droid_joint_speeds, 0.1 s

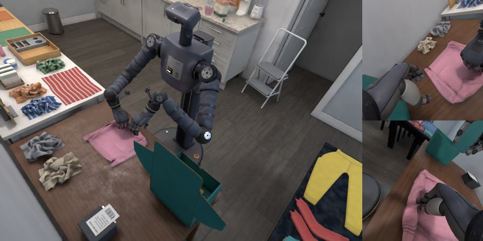R joints 28 24 -36 101 64 -82 -40, 455 -61 31, -5 1 -100, 11 99 1, 0, tips 15 41 126, 22 54 127, 3 45 125, -13 47 122, -28 49 109. L joints 41 32 -37 127 35 -101 40, 487 127 188, 1 -1 -100, -97 24 -1, 47, tips 15 -16 125, 21 -78 125, 4 -77 125, -13 -78 121, -27 -80 109. Torso joints 703. Base. Camera 959 757 1057, -56 -43 -71, -69 72 11

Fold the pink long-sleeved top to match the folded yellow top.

[0.04, 0.01, -0.01, 0.08, -0.02, -0.06, 0.09, 1.00, 0.000, 0.000, 0.000, 0.000, 0.000, 0.000, 0.000, 0.000, 0.000, 0.000, 0.000, 0.000, 0.000, 0.000, 0.000, 0.00, 0.00, 0.00, 0.00, 0.00, 0.00, 0.00, 0.51, 0.000, 0.000, 0.000, 0.000, 0.000, 0.000, 0.000, 0.000, 0.000, 0.000, 0.000, 0.000, 0.000, 0.000, 0.000, 0.000, 0.000, 0.000, 0.00]
